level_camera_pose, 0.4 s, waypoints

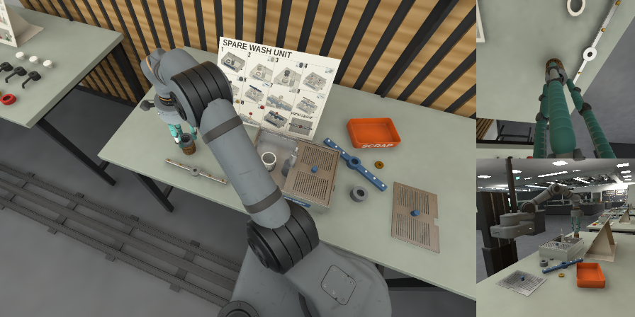R -189 676 470, 0 100 1, 63 1 -78, 49. Base. Camera 1579, 0 87 49, 100 0 0
R453669367500600501563501422049 B500500500

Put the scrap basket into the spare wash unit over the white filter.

R458652366500600500563500422040
